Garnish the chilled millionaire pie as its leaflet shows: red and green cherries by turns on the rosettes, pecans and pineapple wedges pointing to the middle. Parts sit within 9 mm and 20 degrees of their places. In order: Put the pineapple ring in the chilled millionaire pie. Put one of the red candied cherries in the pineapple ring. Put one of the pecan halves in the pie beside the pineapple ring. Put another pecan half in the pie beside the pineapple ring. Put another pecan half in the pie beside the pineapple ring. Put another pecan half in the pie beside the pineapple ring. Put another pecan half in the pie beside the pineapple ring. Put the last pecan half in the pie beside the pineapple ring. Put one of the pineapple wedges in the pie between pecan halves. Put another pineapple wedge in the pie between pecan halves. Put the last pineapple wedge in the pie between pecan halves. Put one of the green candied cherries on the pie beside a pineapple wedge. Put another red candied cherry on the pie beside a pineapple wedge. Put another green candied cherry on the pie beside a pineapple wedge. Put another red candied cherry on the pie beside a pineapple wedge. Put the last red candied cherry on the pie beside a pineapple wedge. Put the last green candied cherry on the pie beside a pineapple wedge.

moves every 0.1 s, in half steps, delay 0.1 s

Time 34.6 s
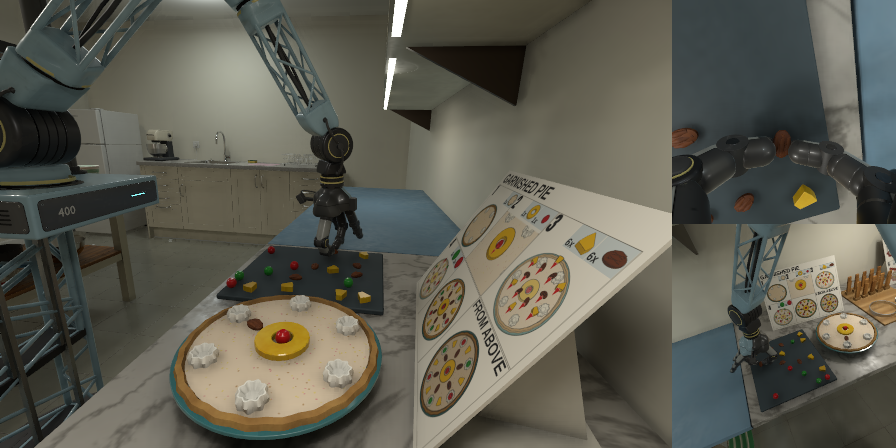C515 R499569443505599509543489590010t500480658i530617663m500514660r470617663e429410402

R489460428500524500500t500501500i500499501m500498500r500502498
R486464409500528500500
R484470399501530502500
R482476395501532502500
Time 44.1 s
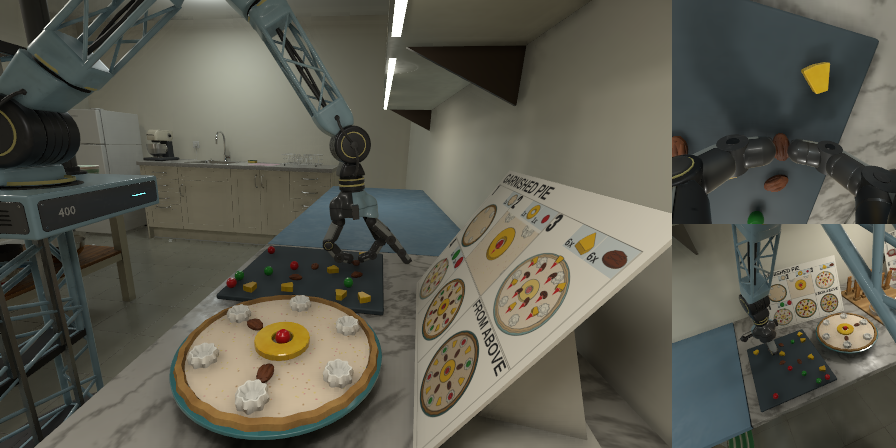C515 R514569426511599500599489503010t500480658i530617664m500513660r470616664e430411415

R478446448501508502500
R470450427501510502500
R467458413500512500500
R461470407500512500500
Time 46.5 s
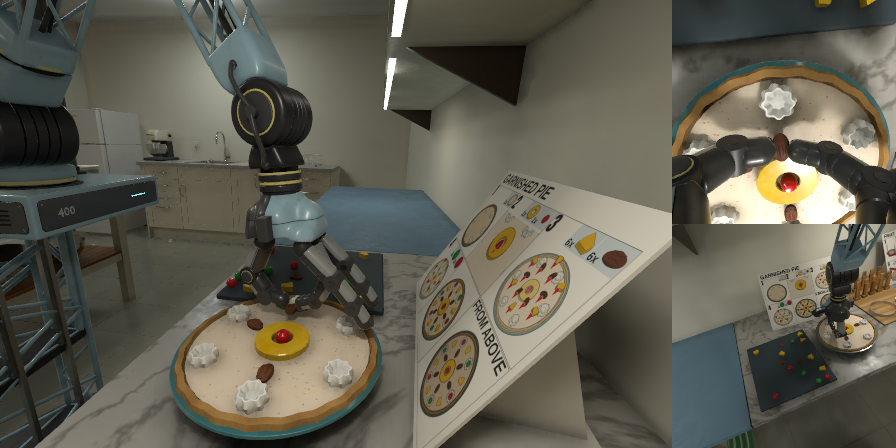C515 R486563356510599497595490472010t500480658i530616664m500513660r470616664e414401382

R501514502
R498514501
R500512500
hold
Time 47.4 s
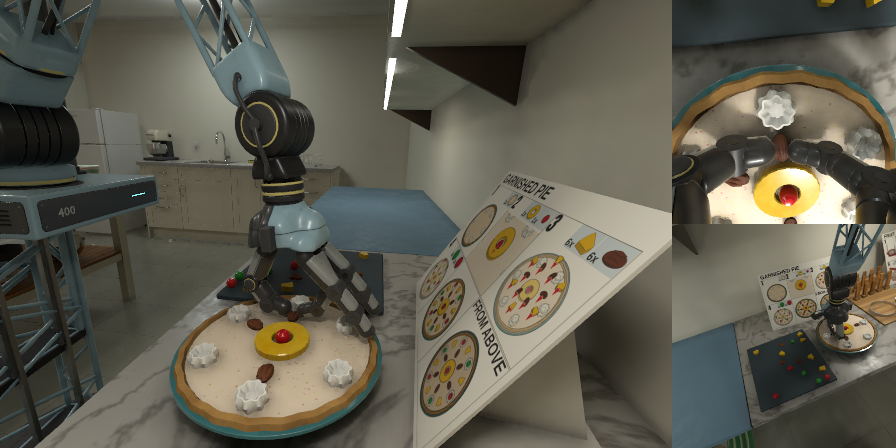C515 R486566356510599497595490472010t500480658i530616664m500513661r470616664e416402381

R500496500
R500490500t500498500m500502500
R499480503t500496500i500504497m500507500r500504497
R498474517t500494500i500506495m500509500r500506495
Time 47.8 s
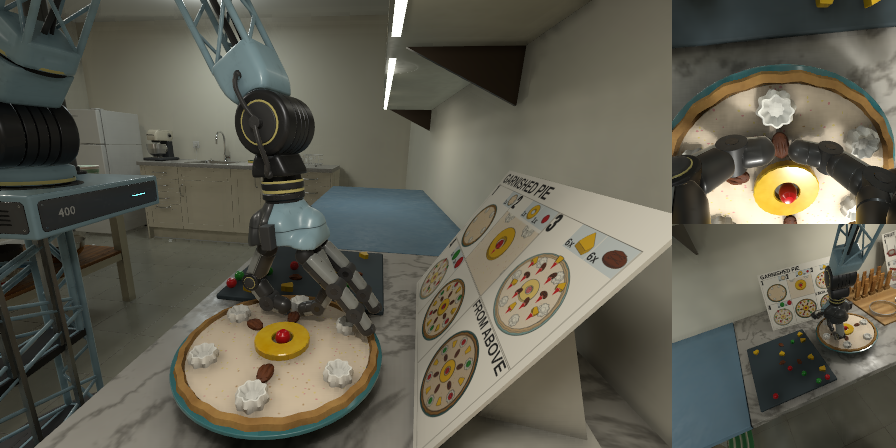C515 R486564356510599497595490472013t500479658i530616664m500515661r470616664e414401382

R502472536t500496500i500506495r500506495
R504478560500502500500t500498500i500505496r500505496
R504484580i500503497
R503490595
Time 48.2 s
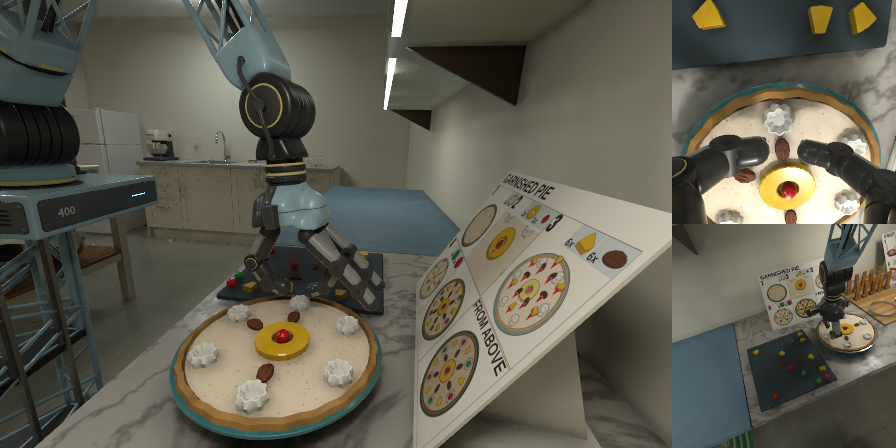C515 R486559365510599497595490471025t500474658i530624658m500523661r470624658e412398389

R505494603500502500500i500501499
R506500604
R505502603
R503506604t500501500
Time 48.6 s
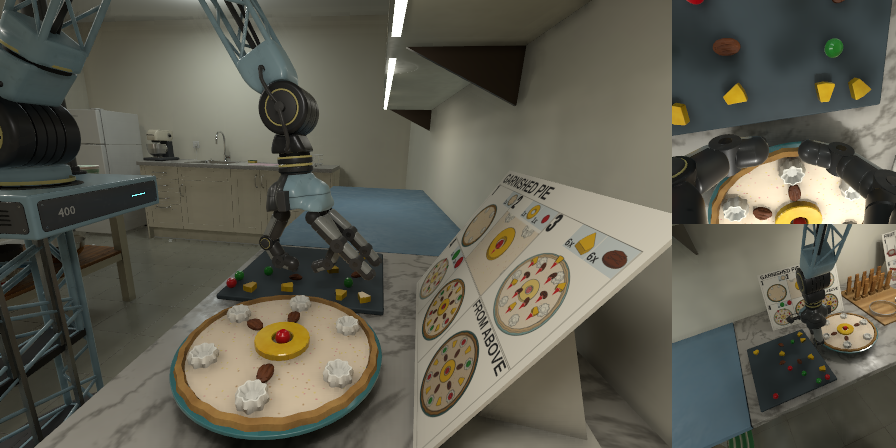C515 R487558387510599496595489470026t500474658i530625657m500523661r470624657e412396402

R503510604500502500500
R505516603
R505518598
R503524588502502499500
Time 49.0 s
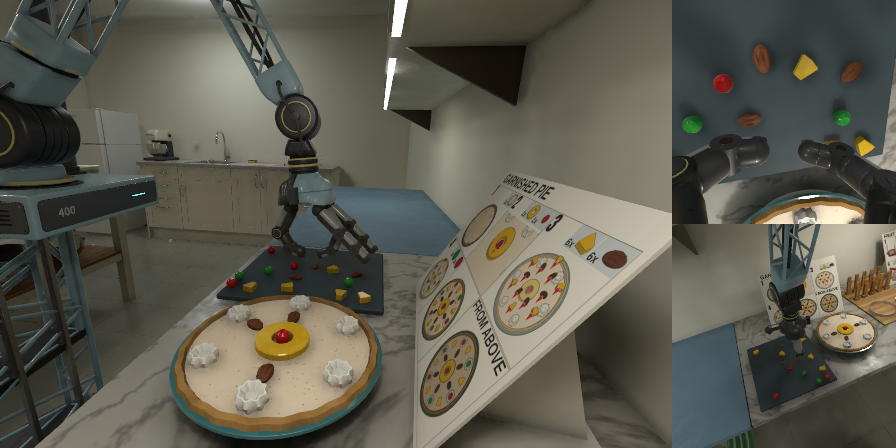C515 R488560408510599496594489469025t500475658i530625657m500523661r470624657e414398415

R503526571
R503526551
R501522534
R500514516
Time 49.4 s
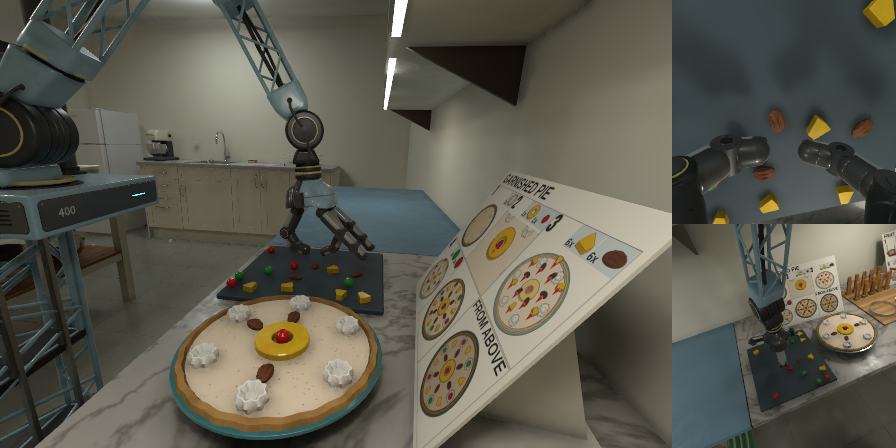C515 R489566422510599496594489468025t500475658i530625657m500523661r470624657e418401422

hold
hold
hold
R497514499500498500500
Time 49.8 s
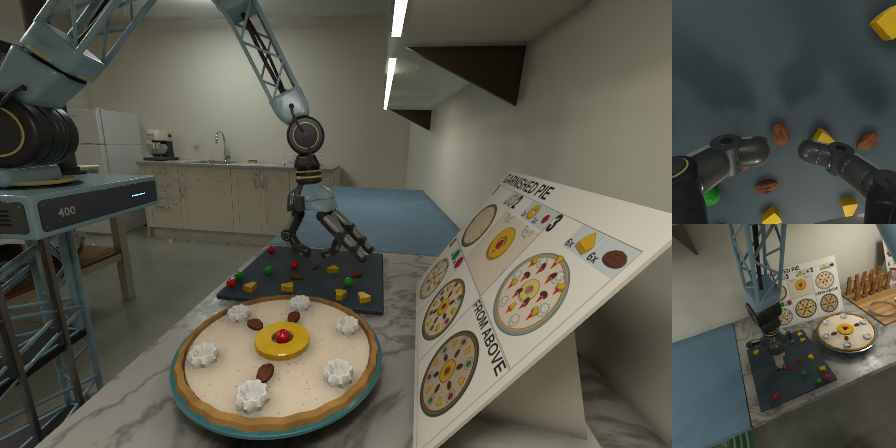C515 R489567424510599497594489468025t500475658i530625657m500523661r470624657e418401423

R497528499500496500500
R500532500
R500522500
hold
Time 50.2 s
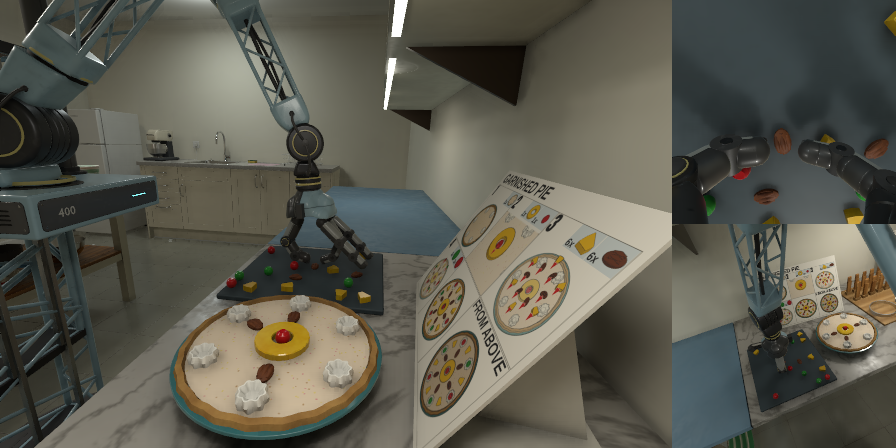C515 R489572424510599497595489470025t500475658i530625657m500523661r470624657e422405423

hold
R500500500
hold
Rt500501500m500498499
Rt500505500m500494499
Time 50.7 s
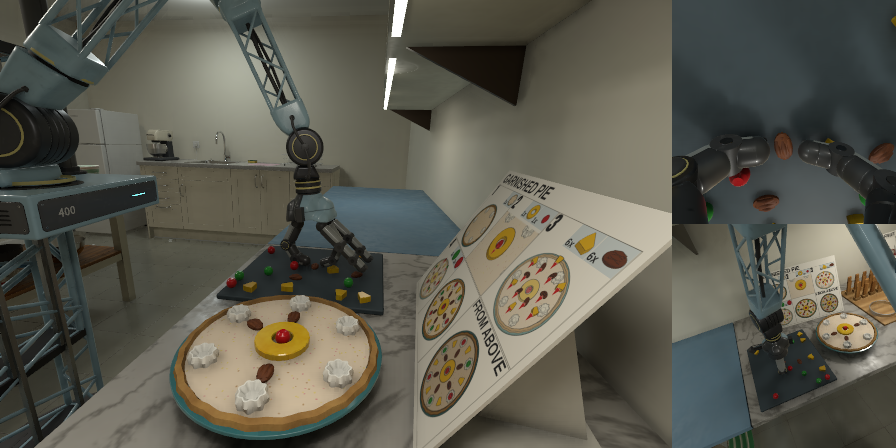C515 R489573424510599497595489470023t500475658i530625657m500522660r470624657e422405423

hold
Rt500504500m500495500
Rt500503500m500495500
Rt500503500m500495500
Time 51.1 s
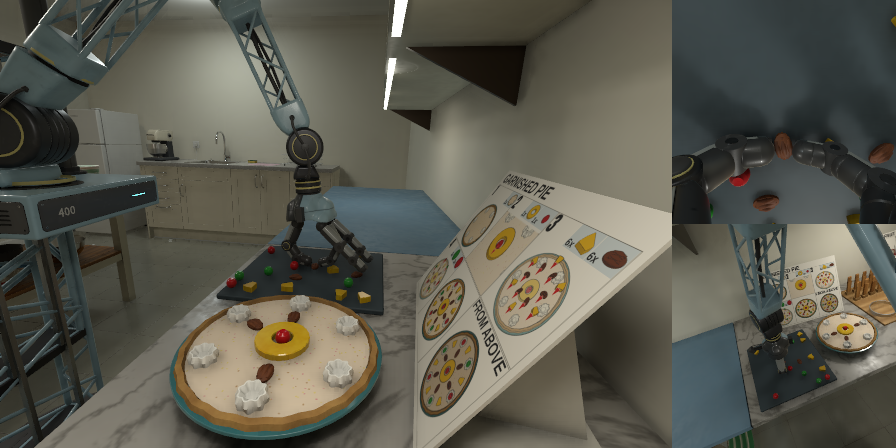C515 R489573424510599497595489470013t500480658i530625657m500516660r470624657e422405423

Rt500504500m500495500
Rt500501500m500499500
Rt500500499i500498502m500498499r500499501
Ri500495504m500498498r500497502
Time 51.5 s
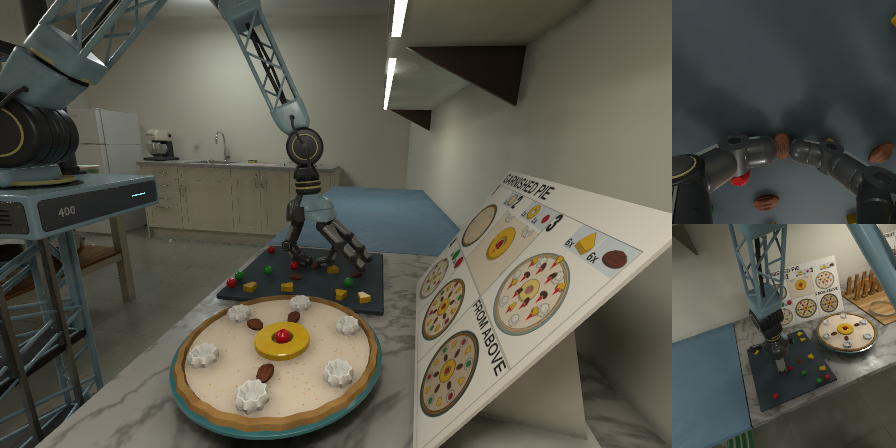C515 R489573424510599497595489470010t500481658i530625657m500515661r470624658e422405423

Rt500501499i500495504m500497498r500497503
Rt500502499i500496504r500497502
R500498500i500496503r500495504
R500490500
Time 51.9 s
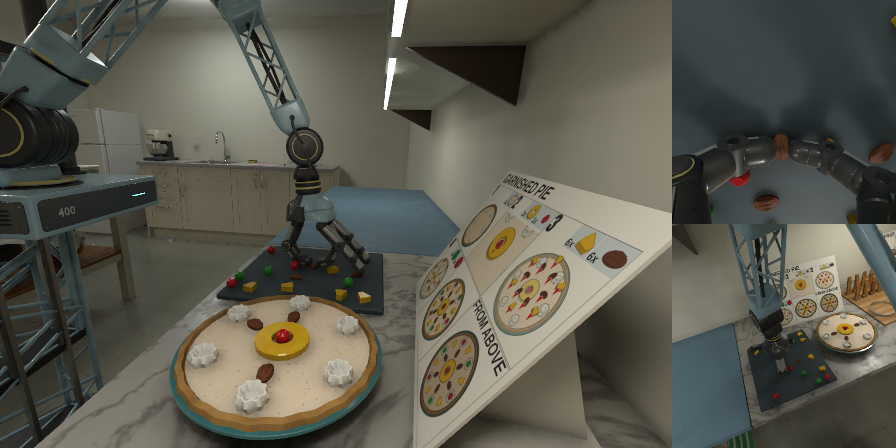C515 R489573424510599497595489470010t500480658i530619662m500514660r470619661e422405423

R499476498
R500460488500506500500
R504450475500514500500i500499501m500497499r500498501
R507446450500522500500
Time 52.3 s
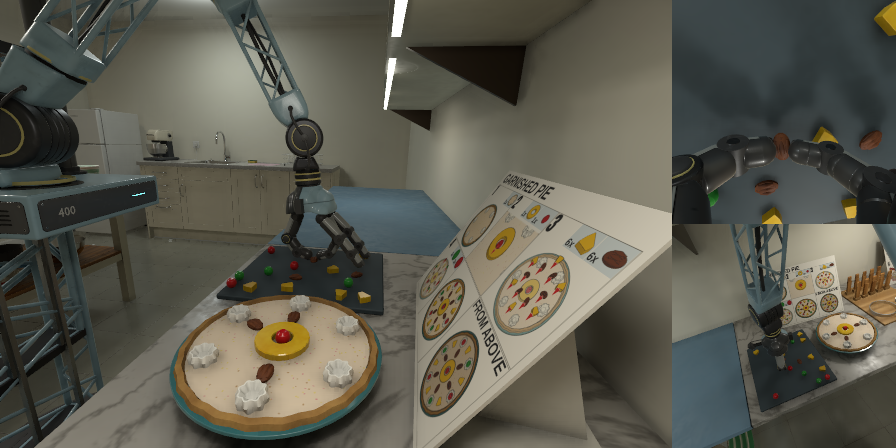C515 R489565421510599496593489465010t500481658i530616664m500514660r470616664e417401422

R508448429500530500500
R508456413500536500500
R511466405499538503500
R512478399499536503500
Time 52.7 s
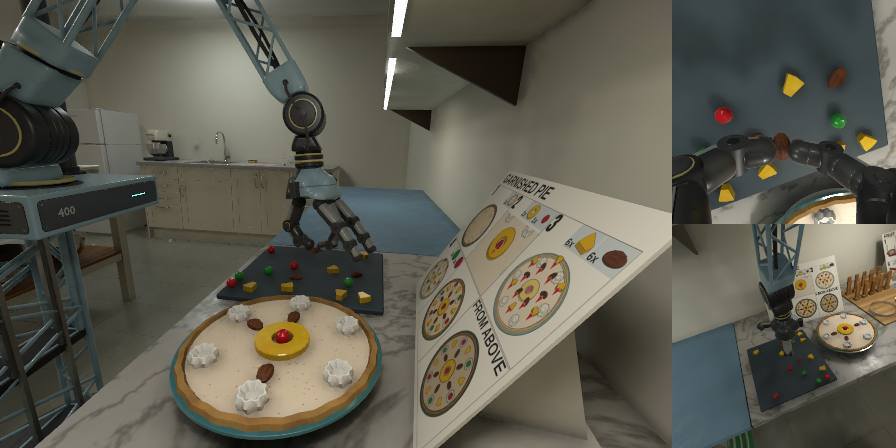C515 R491556404509599494582489443010t500481658i530615665m500514660r470615664e413397416

R514484398500536500500
R511490397499538498500
R511492397498538501500
R511500397498536501500
